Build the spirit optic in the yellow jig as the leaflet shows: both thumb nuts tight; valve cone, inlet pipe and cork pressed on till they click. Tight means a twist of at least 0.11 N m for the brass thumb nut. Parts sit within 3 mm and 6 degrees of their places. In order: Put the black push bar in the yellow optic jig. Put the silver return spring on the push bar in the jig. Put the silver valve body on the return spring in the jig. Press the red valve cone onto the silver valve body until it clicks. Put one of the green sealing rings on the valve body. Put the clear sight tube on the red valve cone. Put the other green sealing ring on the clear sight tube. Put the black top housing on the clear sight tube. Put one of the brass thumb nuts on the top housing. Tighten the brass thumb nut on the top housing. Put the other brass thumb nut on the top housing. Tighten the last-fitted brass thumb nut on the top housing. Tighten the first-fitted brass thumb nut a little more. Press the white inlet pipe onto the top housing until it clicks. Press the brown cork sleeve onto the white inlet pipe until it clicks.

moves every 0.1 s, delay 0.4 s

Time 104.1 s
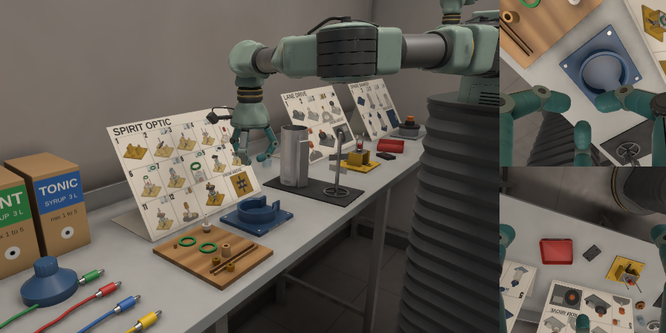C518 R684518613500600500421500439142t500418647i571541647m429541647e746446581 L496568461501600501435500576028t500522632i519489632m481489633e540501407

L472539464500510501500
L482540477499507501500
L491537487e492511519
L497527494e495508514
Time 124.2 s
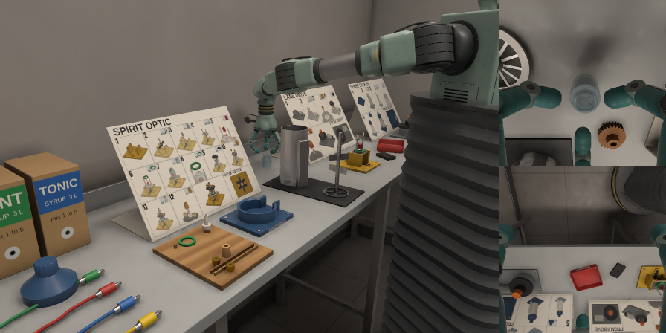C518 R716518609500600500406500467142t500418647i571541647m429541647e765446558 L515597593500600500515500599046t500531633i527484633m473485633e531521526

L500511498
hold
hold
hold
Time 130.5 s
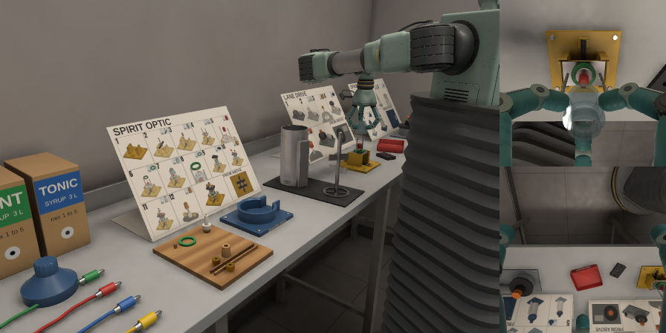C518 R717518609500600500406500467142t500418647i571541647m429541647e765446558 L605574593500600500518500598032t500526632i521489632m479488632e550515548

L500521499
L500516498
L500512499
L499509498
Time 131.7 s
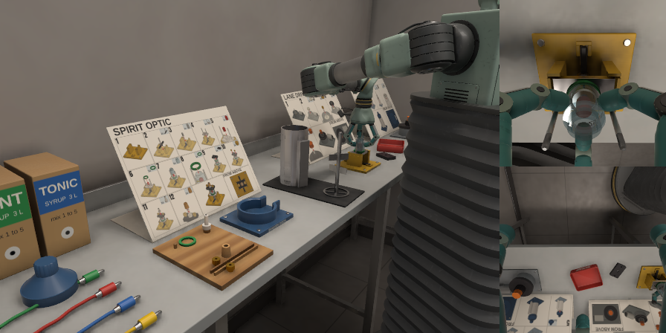C518 R717518609500600500406500467142t500418647i571541647m429541647e765446558 L605590593500600499518501598033t500526632i521489632m479489632e552525547

Lt500503500i502499500m498499500
Lt500504500i503498500m497498500
Lt500505501i504498500m496498500
Lt500503500i504497500m496497500
hold
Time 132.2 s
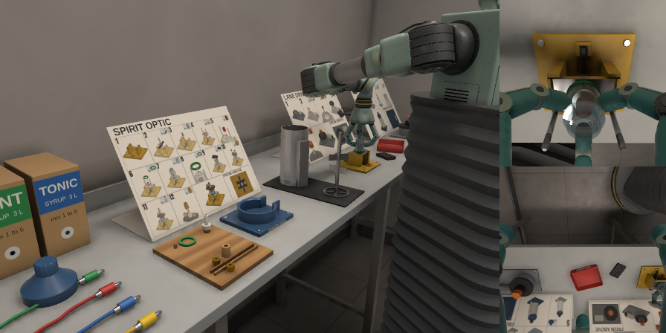C518 R717518609500600500406500467142t500418647i571541647m429541647e765446558 L605590593500600499518501598035t500527632i522488633m478488632e552525547

L500497498i502498500
L500488498
L500477499
L500465499
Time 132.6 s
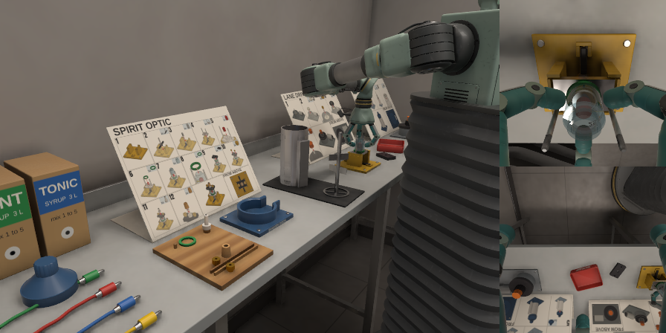C518 R717518609500600500406500467142t500418647i571541647m429541647e765446558 L605590593500600499518501598044t500531633i526486633m474486632e552525547

L499458498
L496452495500499500500
L492450490500498500500e489474497
L482454479500496500500e480476488
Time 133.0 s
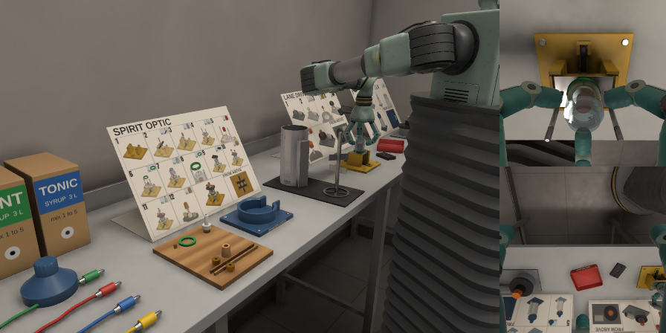C518 R717518609500600500406500467142t500418647i571541647m429541647e765446558 L605586593500600500518501598046t500531632i527485633m473485632e551521547

L471460467500494500500
L459469456500491500500
L451475448500489500500
L448480443499488500500
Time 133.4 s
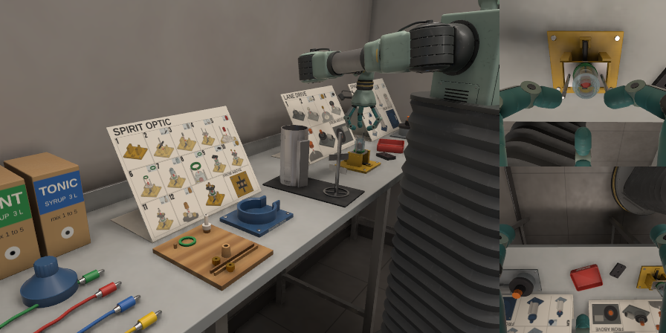C518 R717518609500600500406500467142t500418647i571541647m429541647e765446558 L603570591500600500517500599046t500531632i527485633m473485632e547511546

L447481441499488500500
L447481442499489500500
L447482442499489500500
L447483442499488500500
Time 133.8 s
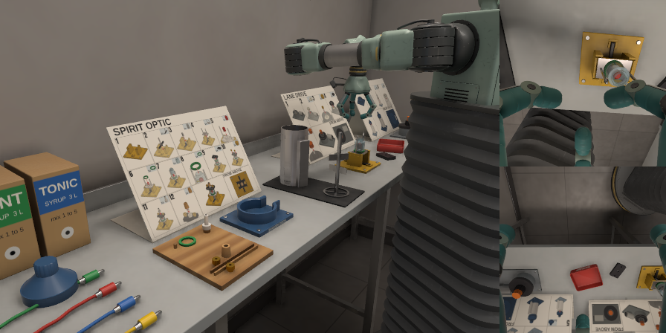C518 R717518609500600500406500467142t500418647i571541647m429541647e765446558 L589559576500600500506500600046t500531632i527485633m473485632e531506530

L447484442499488500500
L447487441500488500500
L447490441500488500500
L447494440500488500500
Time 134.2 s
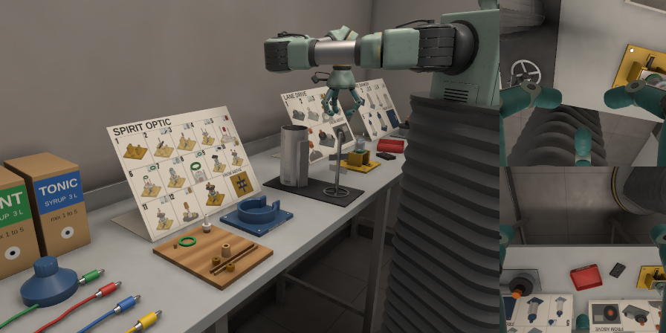C518 R717518609500600500406500467142t500418647i571541647m429541647e765446558 L570553556500600500492500600046t500531632i527485633m473485632e518502505

L447496441499488500500
L447499441499488500500
L447502441499488500500
L447506441499488501500
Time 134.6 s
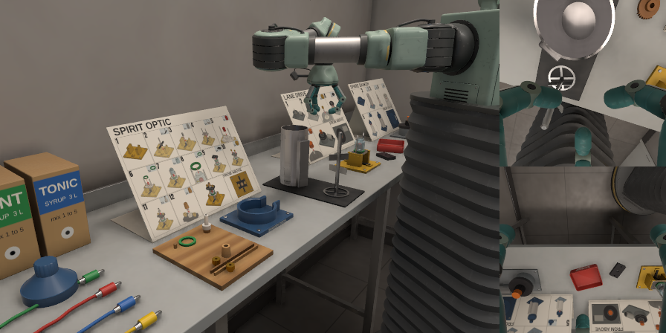C518 R716518609500600500406500467142t500418647i571541647m429541647e765446558 L549549533500600500476500597046t500531632i527485633m473485632e513499473

L447510441500488501500
L448513442500489501500e527496444
L448516442500489501500e527497452
L449518443500489501500e524500462
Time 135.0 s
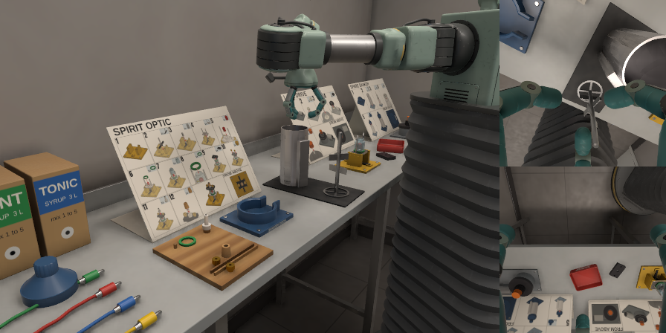C518 R716518609500600500406500467142t500418647i571541647m429541647e765446559 L529550513501600500461501592046t500531632i527485633m473485632e519498444

L449522443499488501500
L450524444500488501500
L450526445500489501500
L450527445500489501500e509505488
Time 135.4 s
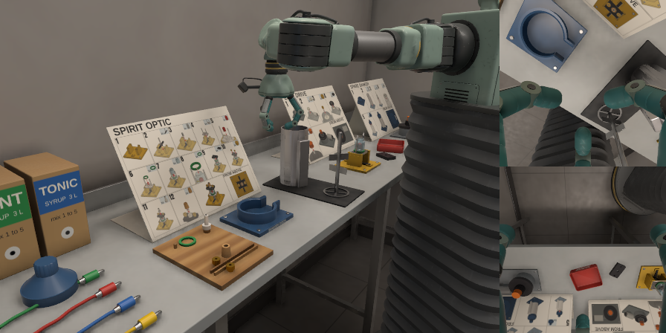C518 R716518609500600500406500467142t500418647i571541647m429541647e765446559 L511555493501600500449500586046t500531632i527485633m473485632e529497425

L451528445499489501500e504507495
L451528445500489501500e499509500
L452528445500489501500e495509505
Re500500500 L452529447500489501500e490512512
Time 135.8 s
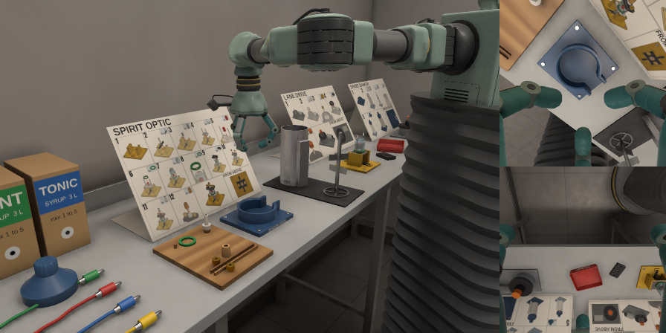C518 R716518609500600500406500467142t500418647i571541647m429541647e765446559 L492565474501600500438501578046t500531632i527485633m473485632e534497418

L455531450499490501500e487515518
L464536460499492501500
L475541472500494501500
L486539484500496501500
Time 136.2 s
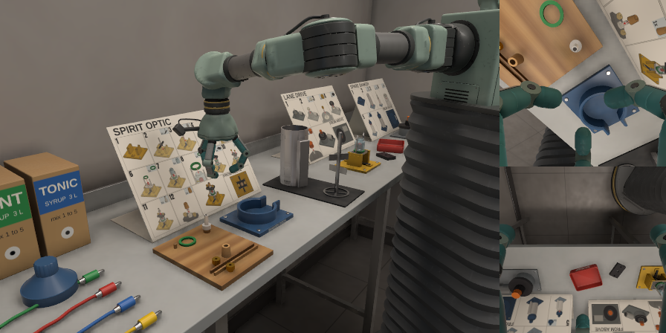C518 R716518609500600500406500467142t500418647i571541647m429541647e765447559 L475575455501600500428501569046t500531632i527485633m473485632e533500419

L493532492
L498519497
hold
hold
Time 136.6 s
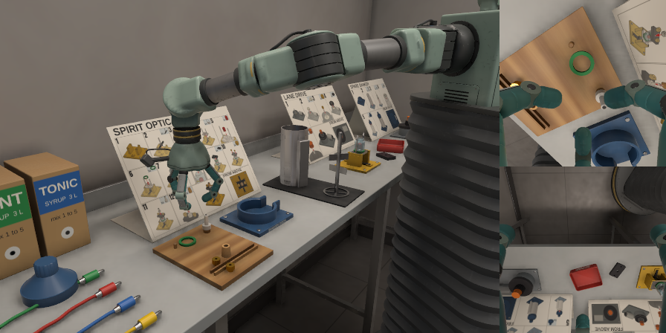C518 R716518609500600500406500467142t500418647i571541647m429541647e765447559 L464590443501600500422501563046t500531632i527485633m473485632e528506427

hold
hold
hold
hold
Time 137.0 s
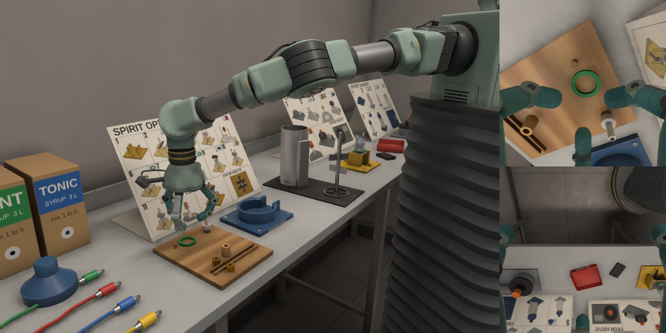C518 R716518609500600500406500467142t500418647i571541647m429541647e765447559 L463595443501600500422501562046t500531632i527485633m473485632e526508429

L502499500
L503498501
hold
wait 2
L500506500500495500500
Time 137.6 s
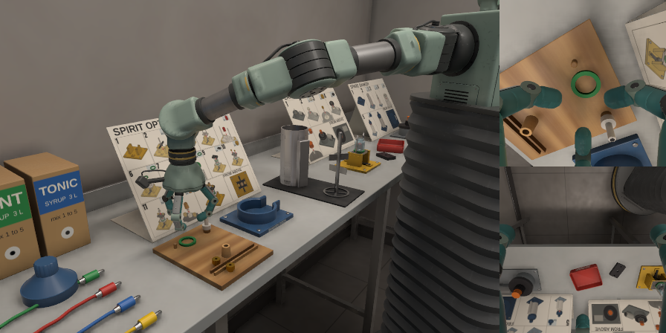C518 R716518609500600500406500467142t500418647i571541647m429541647e765447559 L463595443501600500422501562046t500531632i527485633m473485632e526508429

L498514501500491500500
L498521501500492500500
L498521500e496516512
L499517498500499501500e504526502
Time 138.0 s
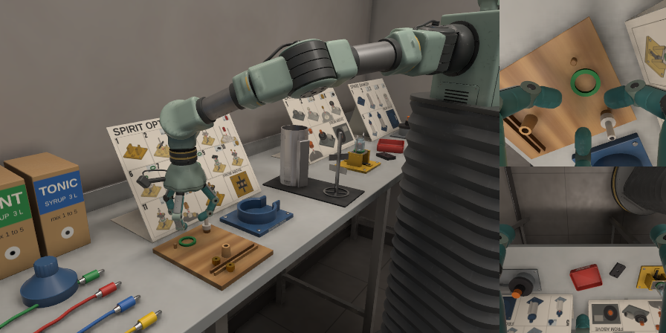C518 R716518609500600500406500467142t500418647i571541647m429541647e765447559 L464595443501600500421501561046t500531632i527485633m473485632e526508429

L501514499e509536497
L502512499e511538497
L502511500e508534502
Le505521503
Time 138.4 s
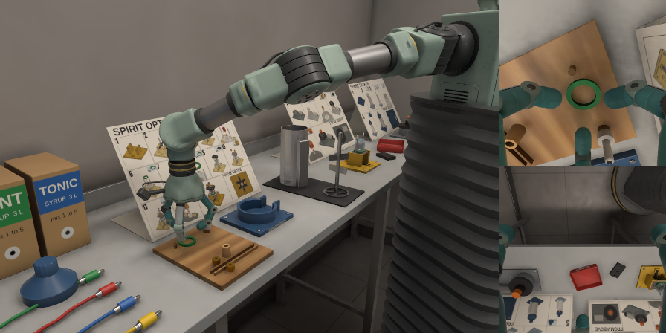C518 R716518609500600500406500467142t500418647i571541647m429541647e765446559 L462603443501600500417501555046t500531632i527485633m473485632e525513433

hold
L502499500
hold
hold
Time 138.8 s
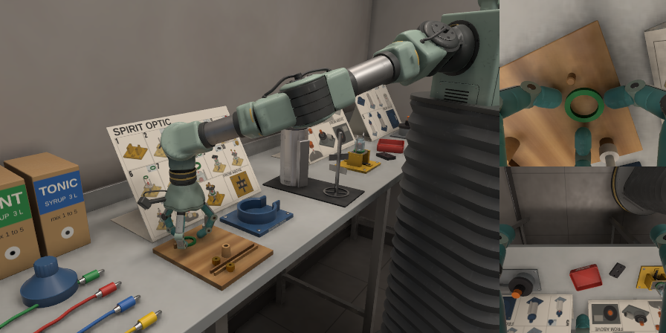C518 R716518608500600500406500467142t500418647i571541647m429541647e765446559 L463607443500600500417500555046t500531632i527485633m473485632e528525432

Lt500496500i496502500m504502500
hold
Li496502500m504502500
Lt500495500i496502500m504502500
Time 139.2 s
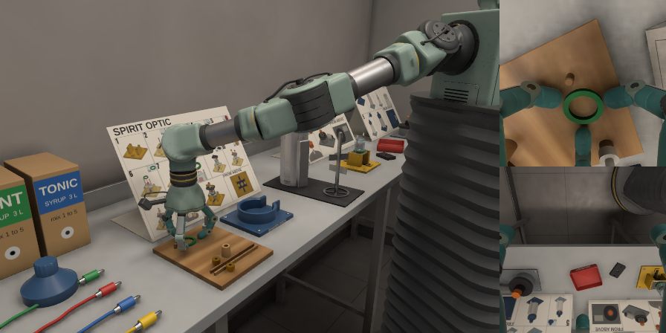C518 R716518609500600500406500467142t500418647i571541647m429541647e765446559 L463607443500600500417500555046t500531632i527485633m473485632e528526432

Lt500495500i496502500m504502500
Li496502500m504502500
Lt500501500i499500500m501500500
L501499499t500501499i498501499m501501499
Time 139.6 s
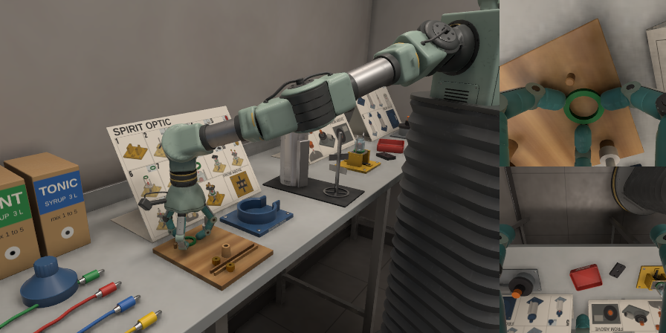C518 R716518609500600500406500467142t500418647i571541647m429541647e765446559 L463607443500600500417500555037t500527632i523487633m477487632e528526432

L501498499
L501495500i499501499
L501489500t500499500i498501499m502501499
L501483500
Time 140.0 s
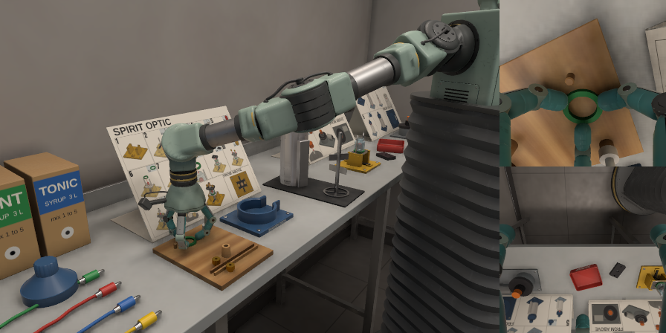C518 R716518609500600500406500467142t500418647i571541647m429541647e765446559 L463607443500600500417500555034t500525632i521488633m479488633e528526432

L501478499
L502477499
L502479499
hold
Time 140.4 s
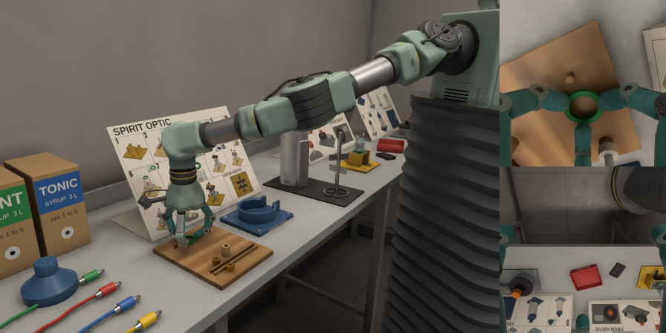C518 R716518609500600500406500467142t500418647i571541647m429541647e765446559 L463605443500600500417500555033t500526632i521488632m479488632e529524431

L501493500
hold
hold
hold
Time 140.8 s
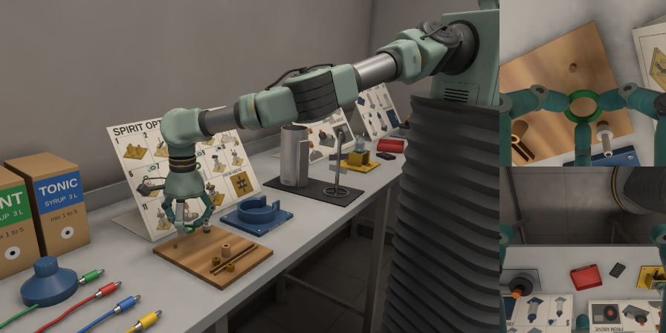C518 R716518609500600500406500467142t500418647i571541647m429541647e765446559 L463598443500600500417500555032t500525632i520488632m479488632e529520429

L502488499
L502477500
L506463503e504485488
L511454510e506484485
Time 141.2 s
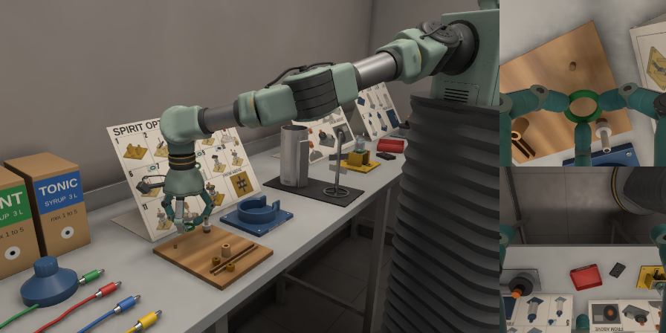C518 R716518609500600500406500467142t500418647i571541647m429541647e765446559 L463598443500600500417500555032t500525632i520488632m479488632e529520429

L521452520i500501500e510485481
L531455531e511486481
L540462541500501500500m501500500e510490484
L546467547t500499499i499501499m501501500e508491488
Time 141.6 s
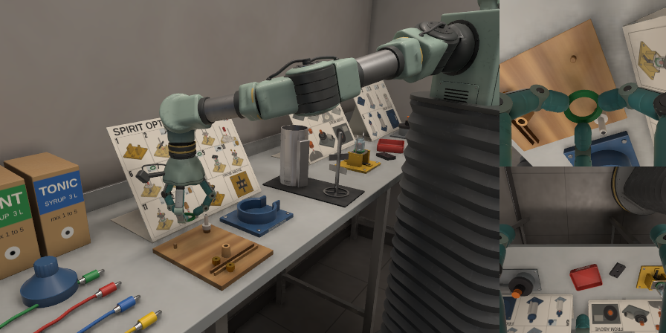C518 R716518609500600500406500467142t500418647i571541647m429541647e765446559 L464587445500600500417500555032t500525632i520488632m479488632e530515425

L549470550500501499500e504494494
L550470551500501499500e500494499
L550470551i498500500e496496504
L550471551501501499500t500499500e492496509
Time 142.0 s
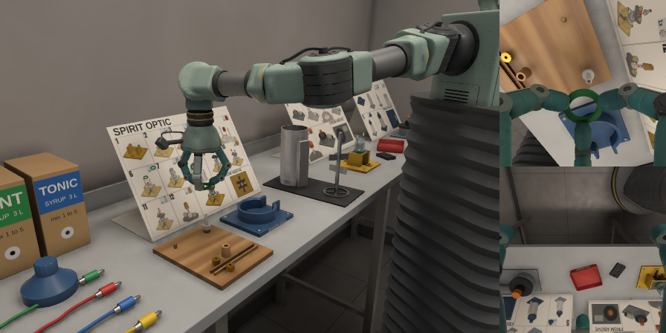C518 R716518609500600500406500467142t500418647i571541647m429541647e765447559 L476573458499600500417499556032t500525632i521489632m480488632e534511418

L550472551501502499500e487495516
L550472552e483496522
L551474552
L551475553500501499500
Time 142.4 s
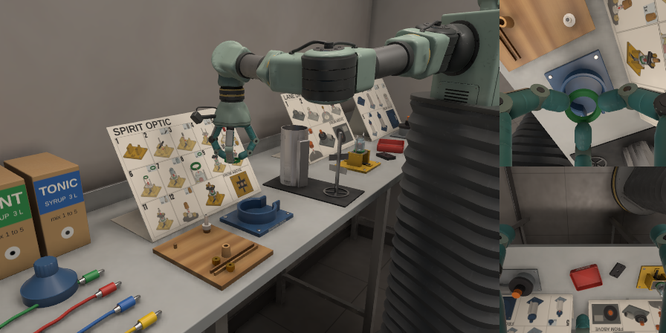C518 R716518609500600500406500467142t500418647i571541647m429541647e764446559 L495562478499600500418500557032t500525632i520489633m479489632e534509418

L552478553
L552481553500502499500
L552484553t500499500i499501499m502501499
L552487553
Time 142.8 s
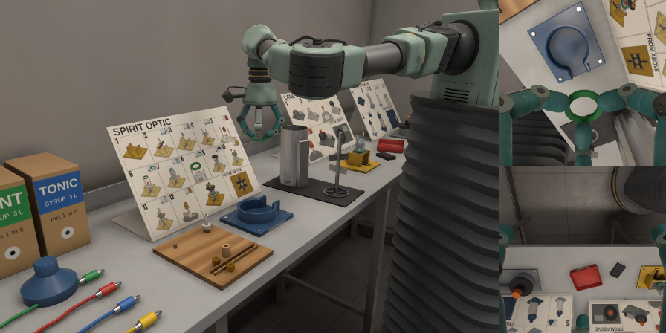C518 R716518609500600500406500467142t500418647i571541647m429541647e765446559 L513554496499600500419500558031t500525632i520488633m480489632e528507427

L553490554501501499500
L553493554501501499500
L553496554501502499500e488472577
L553498554e493476580
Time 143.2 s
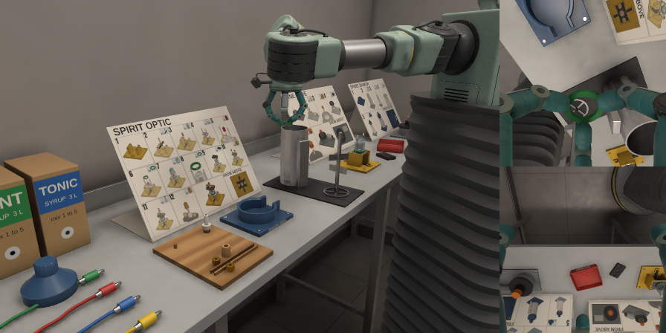C518 R716518609500600500406500467142t500418647i571541647m429541647e765446559 L531548515499600499420500560031t500525632i520489633m480489632e519501445

L553501554e500479584
L553505554500501499500
L553509555
L552511554501501499500
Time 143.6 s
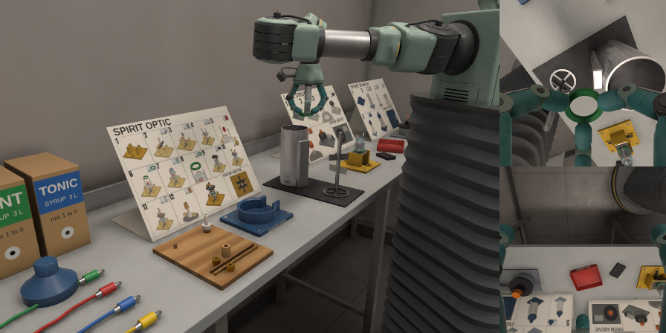C518 R716518609500600500406500467142t500418647i571541647m429541647e765446559 L549547534499600500421500561031t500525632i520489633m480489632e514492471

L552513554501501499500
L552514553501502499500
L552516553
L551516552501501500500
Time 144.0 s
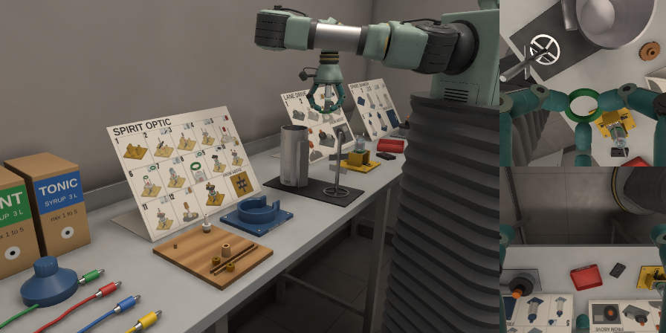C518 R716518609500600500406500467142t500418647i571541647m429541647e765446558 L568551554500600499422500562032t500525632i520489633m479489632e517488501

L550516552501501500500
L550516551e546509557
L546520547501501500500
L540524540501501500500
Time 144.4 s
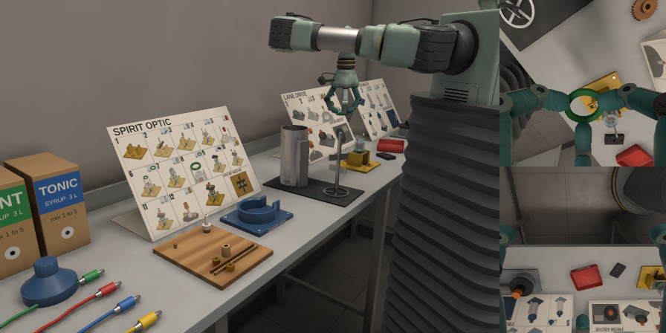C518 R717518609500600500406500467142t500418647i571541647m429541647e765446558 L584556570500600499423501563032t500525632i520489633m479489632e529491527

L528530529t500499500i499500500m501500500
L518533519t500497501i498501501m502501501
L508532509t500495501i497502501m504501501
L503527503i496502501m504502501
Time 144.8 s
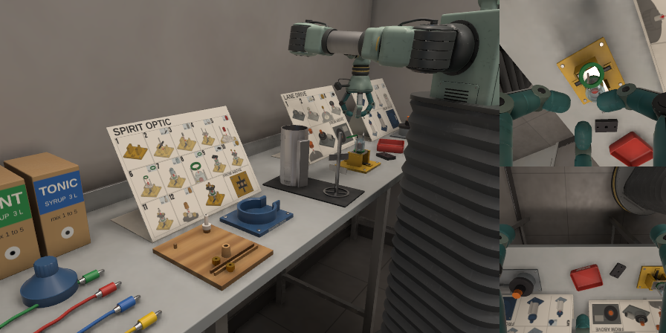C518 R717518609500600500406500467142t500418647i571541647m429541647e765446558 L602564589500600499423501564029t500524632i519489632m481490632e545495546

L500517499t500495500i496502500m504502500
L499508499t500496500i495503500m504503500
Lt500496500i495503500m505503500
Lt500496500i496503500
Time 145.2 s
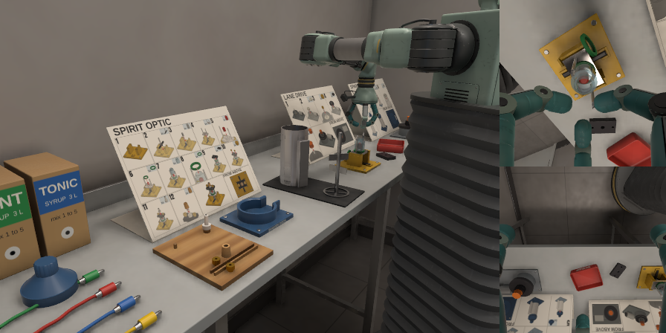C518 R717518609500600500406500467142t500418647i571541647m429541647e765446558 L606575593500600499424501564022t500520633i516491633m484491633e551503550

Lt500495500i495503500m505503500
Lt500495500i495503500m505503500
Lt500495500i495503500m505503500
Lt500495500i495503500m505503500
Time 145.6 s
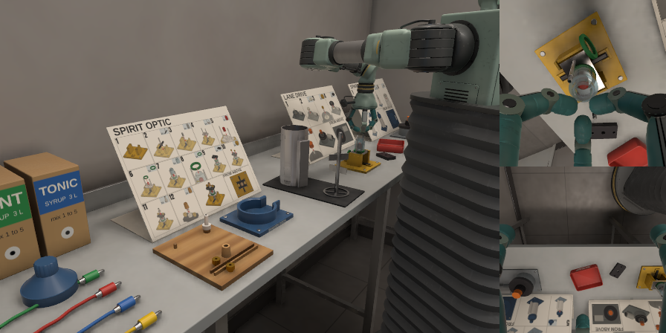C518 R717518609500600500406500467142t500418647i571541647m429541647e765446558 L606577593500600500424500564010t500514633i511494633m489494633e551504550

L500495498t500494499
L500486498t500498499i497501498m503501498
L499481498501507500500t500497498i496502497m504502497
L497482498501520500500i495502497m505503497
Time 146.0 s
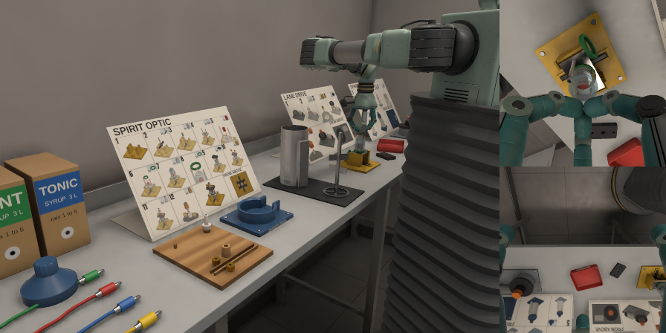C518 R717518609500600500406500467142t500418647i571541647m429541647e765446558 L606577593500600500424500564000t500509633i507496634m493496634e551504550

L496488497500535500500
L495493496500548500500
L495497495500555500500i495502497
L494498495500558500500
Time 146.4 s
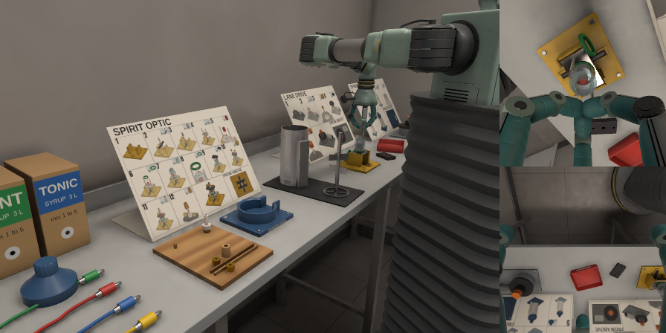C518 R717518609500600500406500467142t500418647i571541647m429541647e765446558 L605572593500600500429500571000t500508634i507497634m493496634e551501550

L494499496500559500500
L494498496500559500500
L494499496500559500500
L494498495500559500500
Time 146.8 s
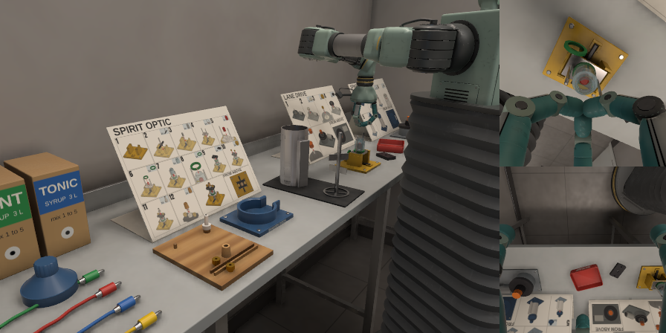C518 R717518609500600500406500467142t500418647i571541647m429541647e765446558 L604571592500600500492500600000t500508634i507497634m494497634e550496549

L494499495500559500500
L493499495500559500500
L494499495500559500500
L494499496500560500500
